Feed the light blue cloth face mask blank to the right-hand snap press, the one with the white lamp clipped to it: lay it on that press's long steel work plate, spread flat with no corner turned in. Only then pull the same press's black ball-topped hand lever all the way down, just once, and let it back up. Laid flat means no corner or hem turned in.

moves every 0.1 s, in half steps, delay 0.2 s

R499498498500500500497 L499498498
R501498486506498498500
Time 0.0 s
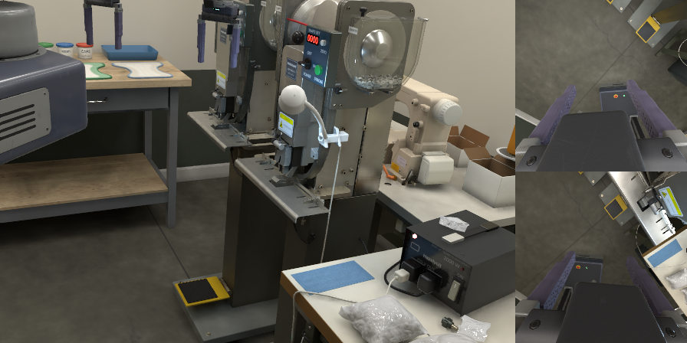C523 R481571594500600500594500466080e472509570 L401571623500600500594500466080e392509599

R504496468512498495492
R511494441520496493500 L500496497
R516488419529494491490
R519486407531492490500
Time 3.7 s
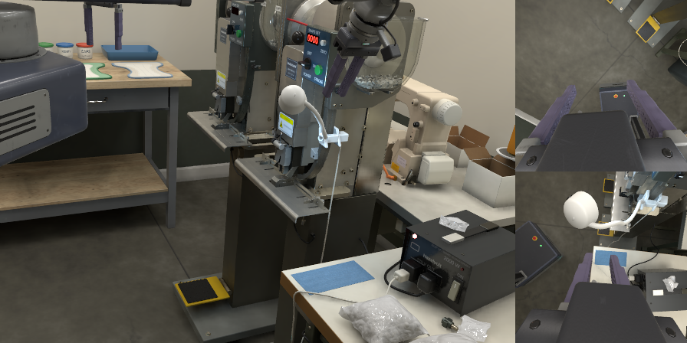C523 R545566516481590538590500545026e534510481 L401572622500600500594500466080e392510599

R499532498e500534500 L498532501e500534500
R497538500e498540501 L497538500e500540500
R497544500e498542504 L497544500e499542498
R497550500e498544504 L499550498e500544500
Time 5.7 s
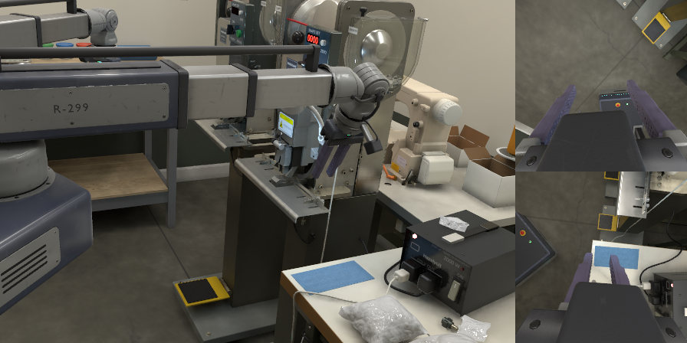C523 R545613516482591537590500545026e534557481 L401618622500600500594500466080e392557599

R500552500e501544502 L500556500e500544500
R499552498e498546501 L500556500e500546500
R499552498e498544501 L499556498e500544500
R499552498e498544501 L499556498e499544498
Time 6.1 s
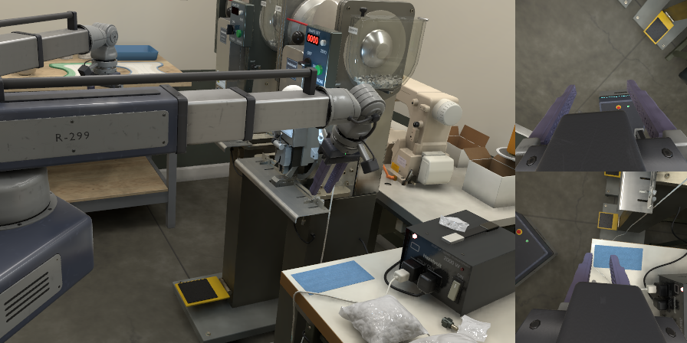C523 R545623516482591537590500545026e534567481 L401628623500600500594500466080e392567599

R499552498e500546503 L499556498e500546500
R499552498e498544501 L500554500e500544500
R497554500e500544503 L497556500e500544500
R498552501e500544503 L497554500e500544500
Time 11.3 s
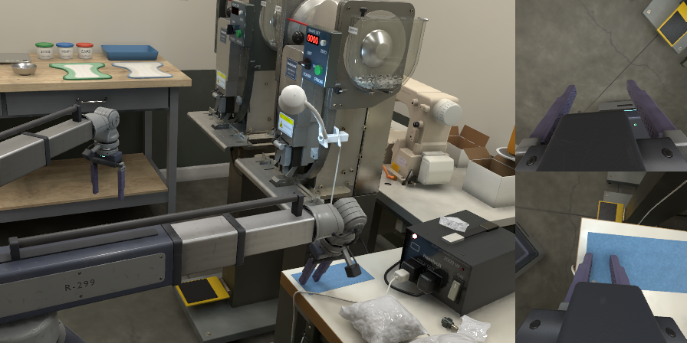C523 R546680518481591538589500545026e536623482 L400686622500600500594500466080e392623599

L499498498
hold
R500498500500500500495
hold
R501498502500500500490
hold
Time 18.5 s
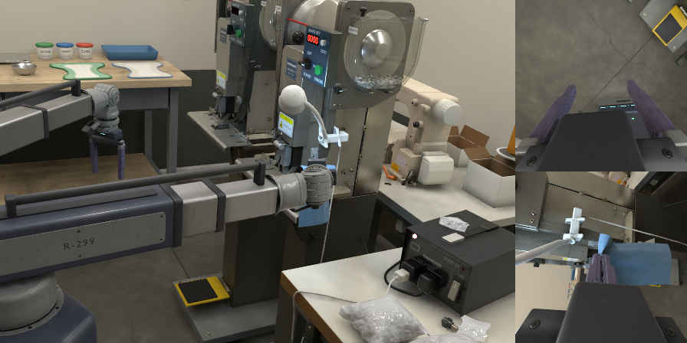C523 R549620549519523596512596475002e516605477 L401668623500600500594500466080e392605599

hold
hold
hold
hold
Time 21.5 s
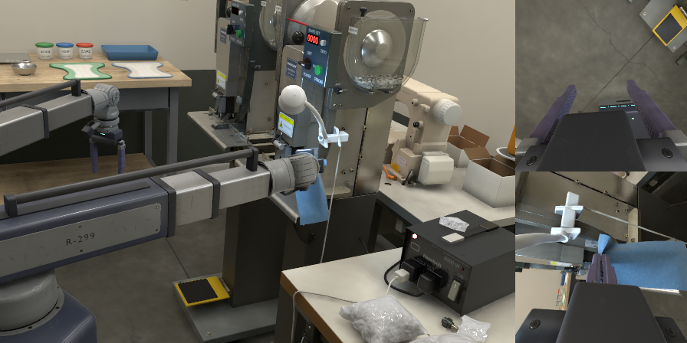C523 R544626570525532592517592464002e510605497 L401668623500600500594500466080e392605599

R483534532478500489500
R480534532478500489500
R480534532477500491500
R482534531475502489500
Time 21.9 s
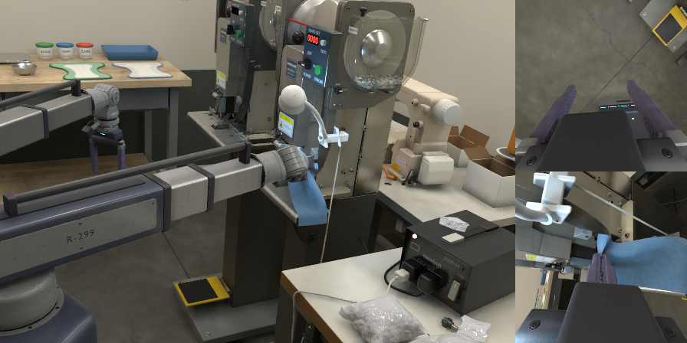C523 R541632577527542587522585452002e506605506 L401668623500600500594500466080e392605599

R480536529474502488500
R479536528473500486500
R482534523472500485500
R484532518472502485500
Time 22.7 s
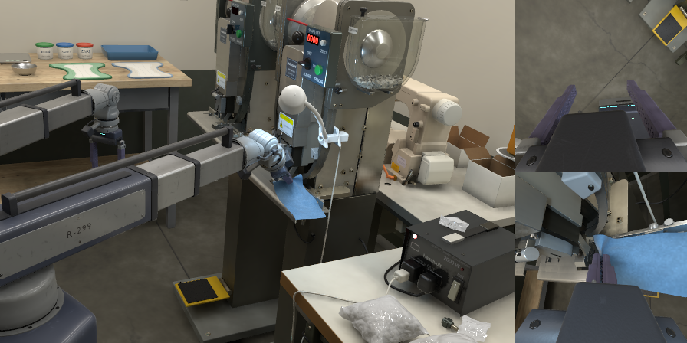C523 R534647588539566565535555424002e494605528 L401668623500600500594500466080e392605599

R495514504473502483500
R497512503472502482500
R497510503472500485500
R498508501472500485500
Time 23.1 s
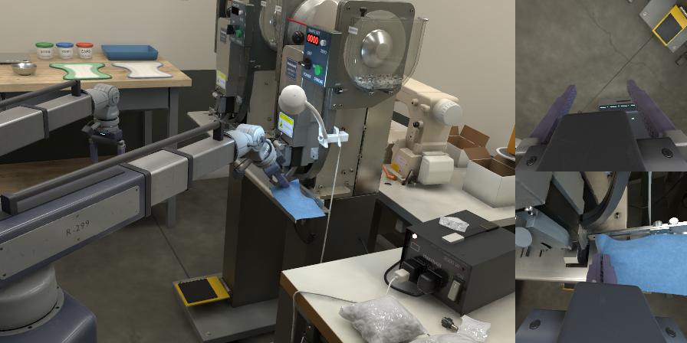C523 R533651589548572550539533414002e489605538 L401668623500600500594500466080e392605599

R499506498474500488500
R499504498475500489500
R499502498478500489500
R500500497482502491500
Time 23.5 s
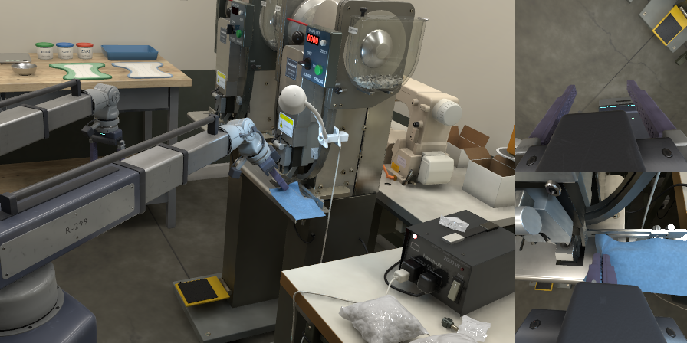C523 R533653590555575536542512410002e486605546 L401668623500600500594500466080e392605599

R500498497489502496500
R499498498496500498500
hold
hold
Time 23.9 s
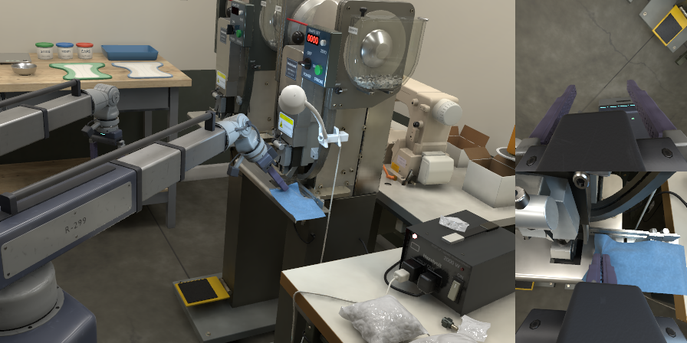C523 R533653590559576527541500409002e484605550 L401668623500600500594500466080e392605599

R500500497500500503500
R500502497
R500502497498500504500
R499502498500500503510
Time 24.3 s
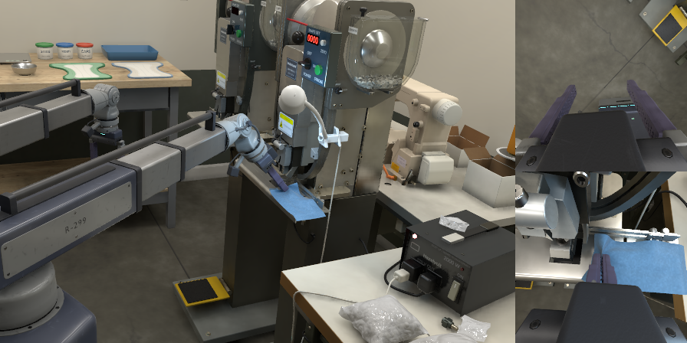C523 R533654589558577527542500409002e485605550 L401668623500600500594500466080e392605599

R499500498500500503507
L499498498
hold
hold
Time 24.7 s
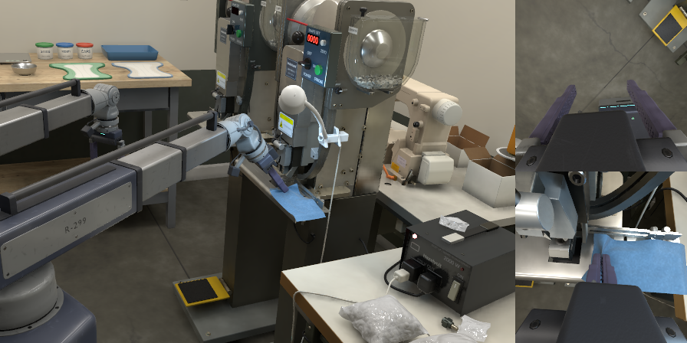C523 R533654589557578527542500409003e486605550 L401668623500600500594500466080e392605599

hold
R500498500500500500497
hold
R500498500500500500510
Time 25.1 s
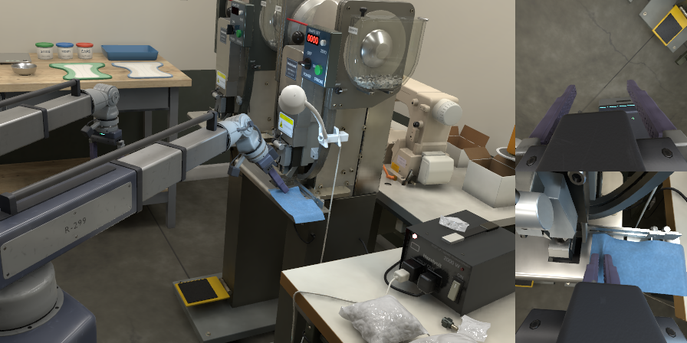C523 R533654589557578526542500409002e485605550 L401668623500600500594500466080e392605599

hold
R498498501500500500515
hold
R498498504500500500515
R498498504
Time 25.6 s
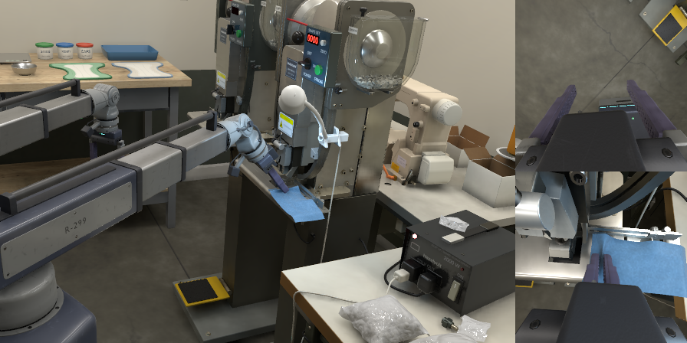C523 R533654589557578526542500409016e485605551 L401668623500600500594500466080e392605599

R498498504500500500506
R497498503
R497498505
R497498505
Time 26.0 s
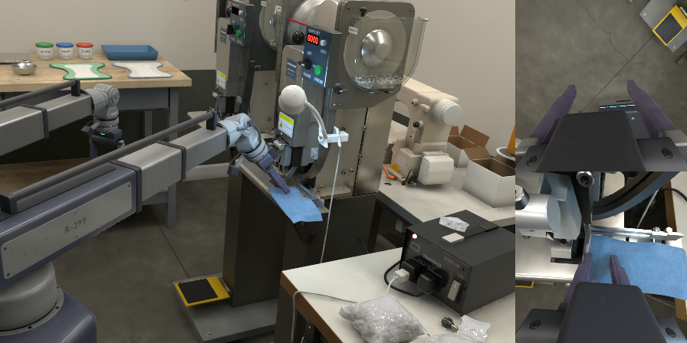C523 R533654590557578526542500409027e485605551 L401668623500600500594500466080e392605599

R497498505
R495498504
R497498503
R498498501
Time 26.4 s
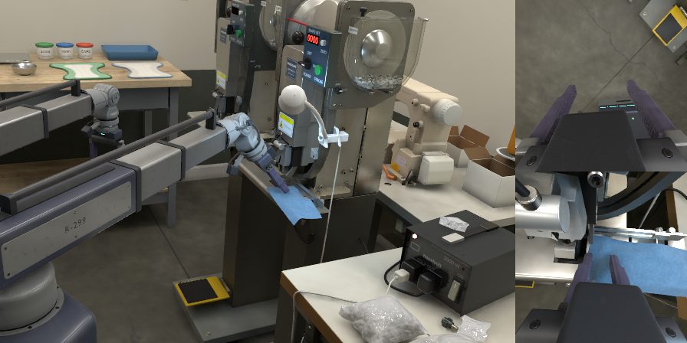C523 R532654592557578526542500409027e485605553 L401668623500600500594500466080e392605599

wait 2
R500500500
R500500500498498501500
hold
R502500499501496502500
R503500500501494502500
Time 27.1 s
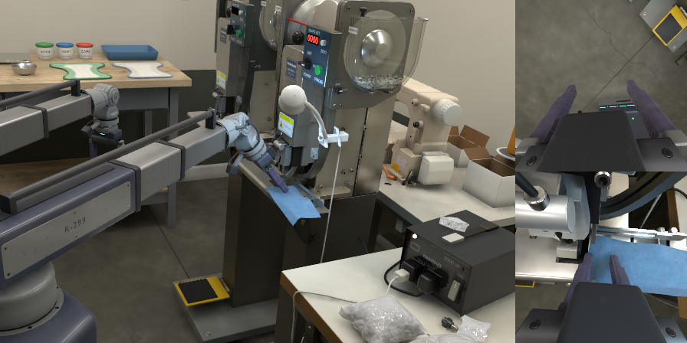C523 R532654592557578527542500409027e485605553 L400668622500600500594500466080e392605599

R503500500498492501500
R504500502498490501500
R504500502500490500500
R505500503500490500500
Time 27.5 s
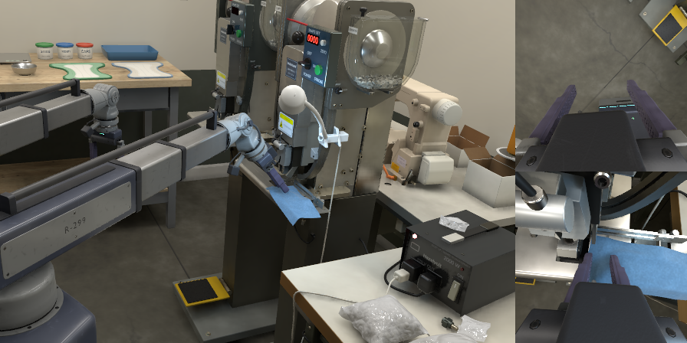C523 R532654592555578529546500411027e486605551 L400668622500600500594500466080e392605599

R505500503500492500500
hold
hold
hold
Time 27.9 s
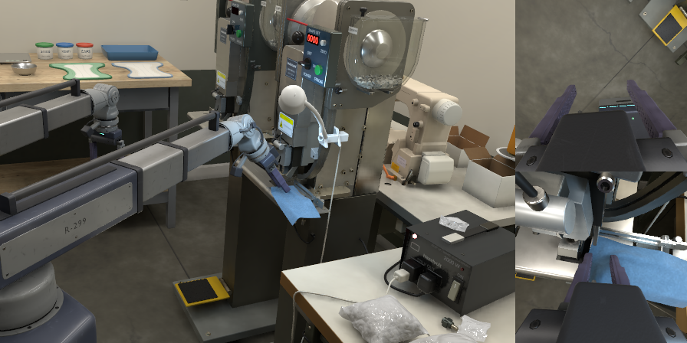C523 R532654593554578533552500415027e487605550 L400668622500600500594500466080e392605599

R502500499496502498500
R502498499491504495506
R502498499489506493500
R502498499489508493514
R500498497492510496500
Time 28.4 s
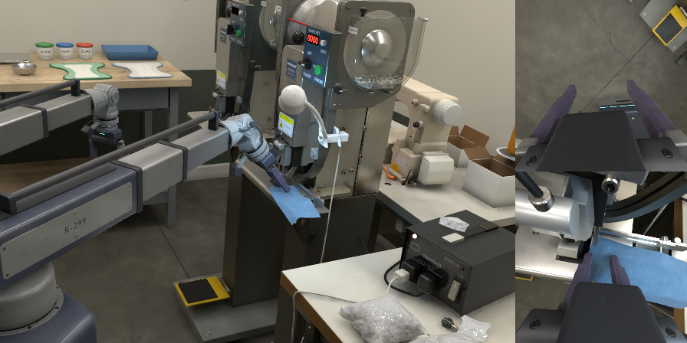C523 R532654593556578529550496414027e486605553 L400668622500600500594500466080e392605599

R501498494495508497511
R504496492497506497500
R504498492499506498510
R507498489
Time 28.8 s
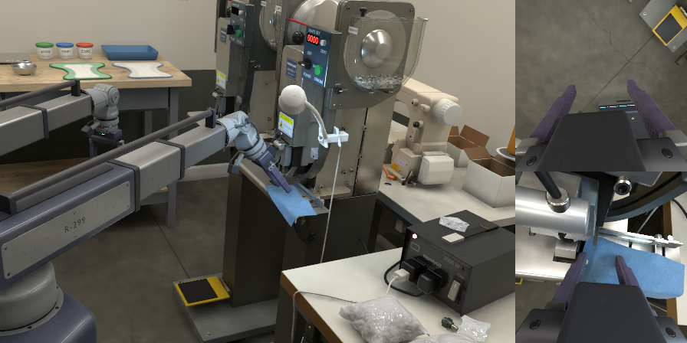C523 R533654591560577522545491411050e484605555 L401668622500600500594500466080e392605599

R505498491500502500510
R507496489
R506498492500502500508
R507496489
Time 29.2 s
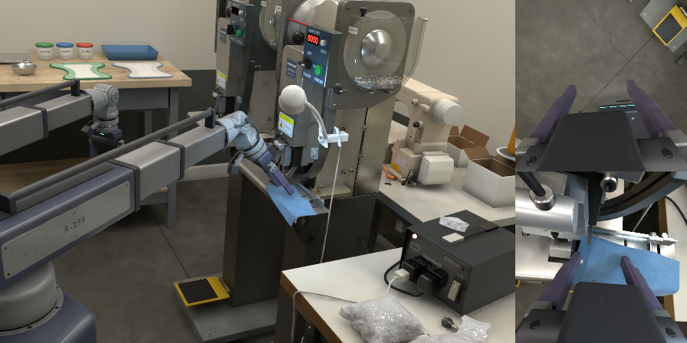C523 R533654590560577521543490410068e484605554 L400668622500600500594500466080e392605599

R505498491500500500505
R507496489
R507498489500500500500
R507498486501500502500
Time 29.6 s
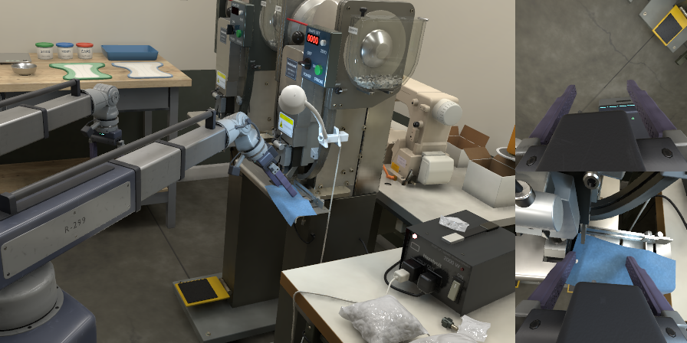C523 R534654588561577522543491410080e485605552 L400668623500600500594500466080e392605599

R507498486501502502500
R505500491503502503500
R503500495504502505500
R503502495507500505500
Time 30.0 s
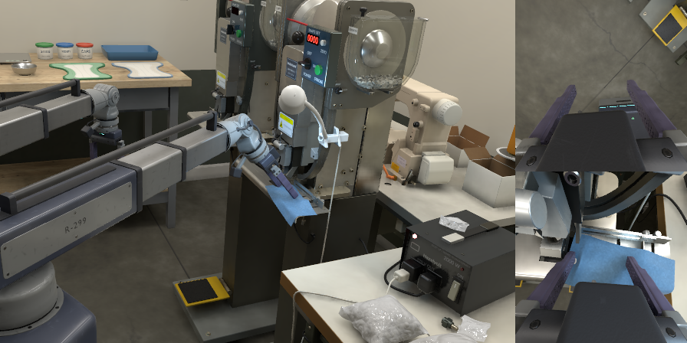C523 R535654587559577524543495410080e486605550 L401668623500600500594500466080e392605599

R503502495505500506500
R505500496503500503500
R505500496501498502500
R504500499500494500500
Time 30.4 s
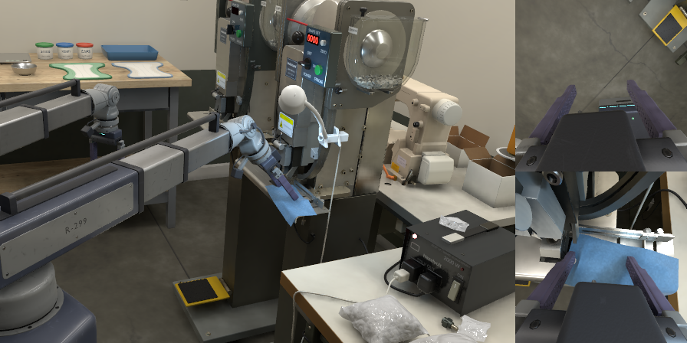C523 R535654587556578527543500410080e487605548 L400668623500600500594500466080e392605599

R504500499498492501500
R506500501500490500500
R506500501500490500500
R506500501500490500500
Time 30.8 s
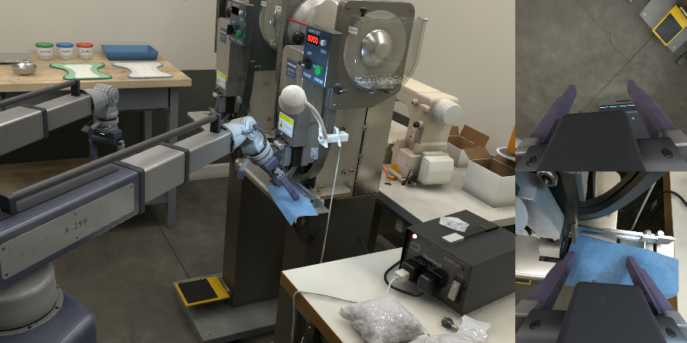C523 R535654587555578530547500412080e489605546 L400668622500600500594500466080e392605599

R506500501500492500500
hold
R503500500500498500500
hold
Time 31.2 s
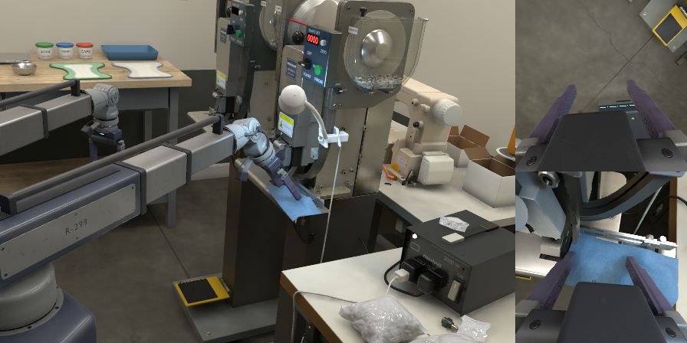C523 R536654587553578533553500415080e490605545 L400668622500600500594500466080e392605599

hold
R504492499502500496500
R502484499506500492500
R492476494508506488500
R477474488508512488500
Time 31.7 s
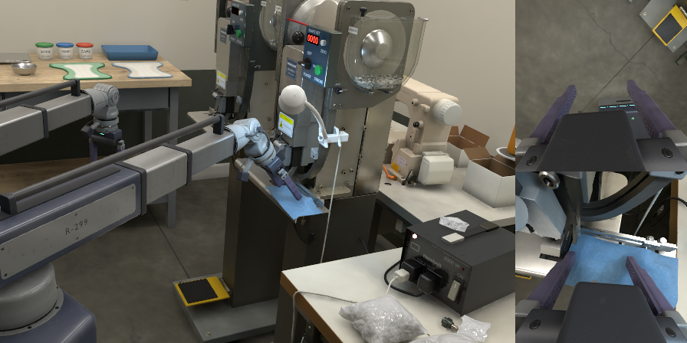C523 R537654587555576534553500415080e489606544 L401668623500600500594500466080e392606599

R449470485508514485500
R420466486509514482500
R407462491510510481500
R409458503509506480497
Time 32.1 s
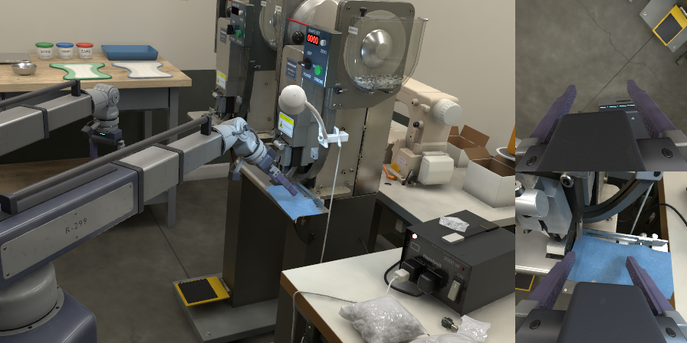C523 R529649585564568534546500411080e474605541 L401668623500600500594500466080e392605599

R424452519507500474500
R440444531503494469492
R458444537499492467500
R469446541493490467494
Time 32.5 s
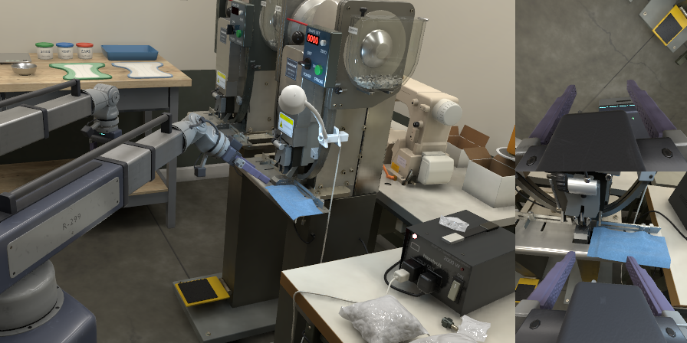C523 R510638588577552536544496411072e454605541 L401668623500600500594500466080e392605599

R482450544489488468500
R489452546486488467493
R498454548484490469500
R501454551482490468494
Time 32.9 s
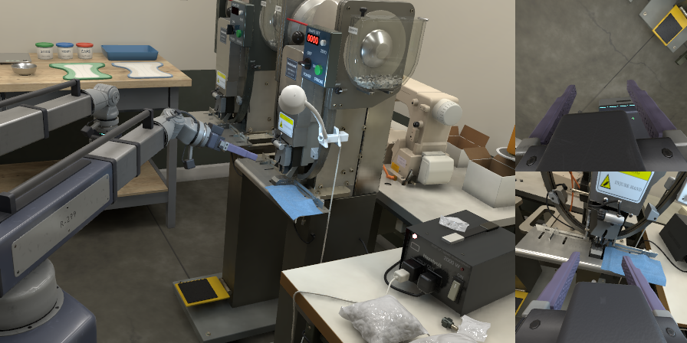C523 R506629596584538539548481414062e447605548 L401668623500600500594500466080e392605599

R507456552482490468500
R509458552481492471496
R511464548484494474500
R512468542486496477497
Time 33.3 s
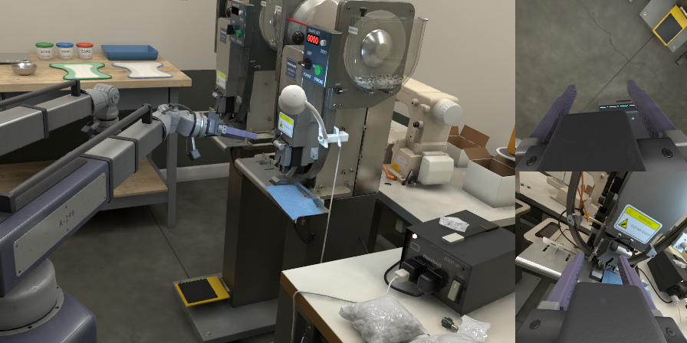C523 R506621607588524541547459422049e446605559 L400668623500600500594500466080e392605599

R510474531489496483500
R508482522493498488500
R503488510
hold
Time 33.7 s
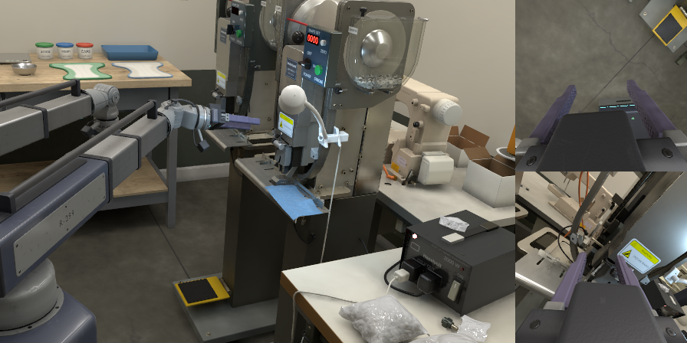C523 R509615616590515542543445428046e448605566 L401668623500600500594500466080e392605599

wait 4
R500496497
hold
hold
R502498499
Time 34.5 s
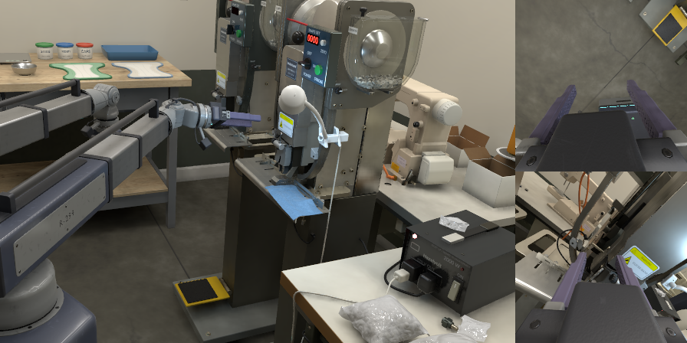C523 R509615617590514542542444429046e448605566 L401668623500600500594500466080e392605599

hold
R500496497
R500492497 L499492498
R499482498e502486499 L499482498e500486500
R499472498e500476500 L502472499e500476500
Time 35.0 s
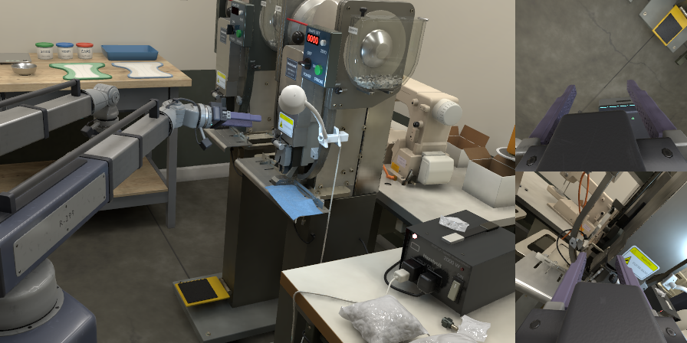C523 R509615617590514541542444429046e448605566 L401668623500600500594500466080e392605599

R499462498e500466500 L502462499e500466500
R500454497e502460499 L500454497e500460500
R500446497e502454499 L499446498e500454500
R500438497e499454498 L499438498e500454500
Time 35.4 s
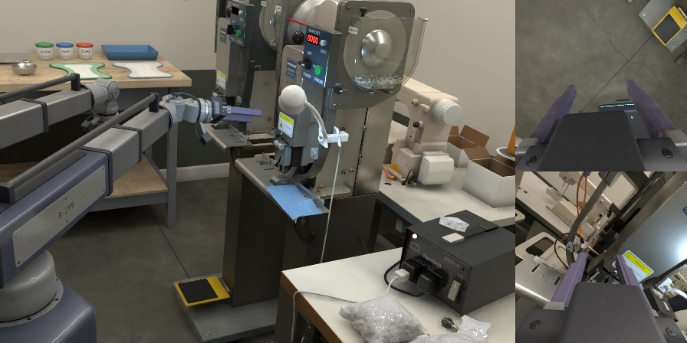C523 R509609617590514542542444429046e448598566 L401662623500600500594500466080e392598599

R499440498e499454498 L500438500e500454500
R499444498e500456500 L499438498e500456500
R499446498497500503500e500456500 L499438498e500456500
R499448498e500454500 L499440498e500454500
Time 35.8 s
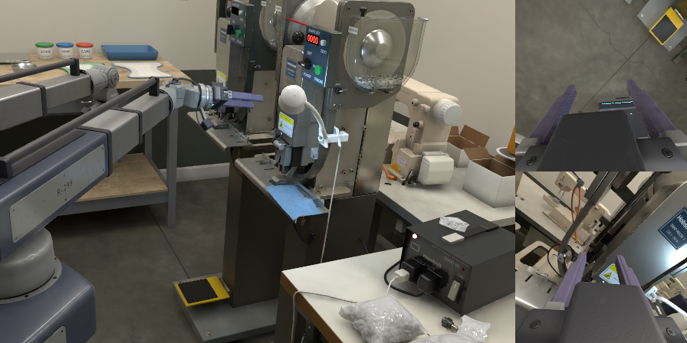C523 R509598617590513542541444428046e448588566 L401652623500600500594500466080e392588599

R499448498e500454500 L502440499e500454500
R500446497e502456499 L502438499e500456500
R502444499e502454499 L500438497e500454500
R502446499e502454499 L499438498e500454500
